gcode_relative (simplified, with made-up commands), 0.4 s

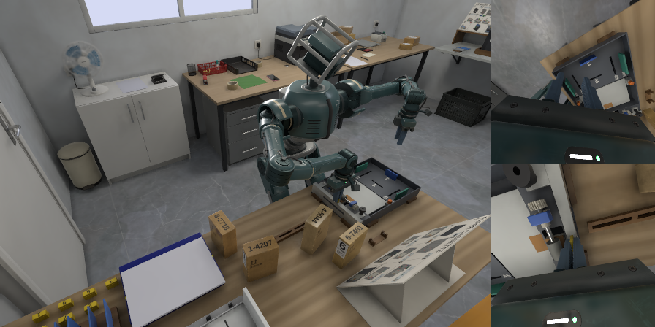R 345 -81 852, 0 0 -100, 0 -100 0, 4. L 297 314 991, 0 0 -100, 76 -65 0, 35. Base. Camera 879 -807 1673, -70 38 -61, 49 87 -2

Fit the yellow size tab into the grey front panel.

T1 G91 G1 X0.2 Y0.0 Z2.4 A0.0 B0.0 C0.0 S13.7
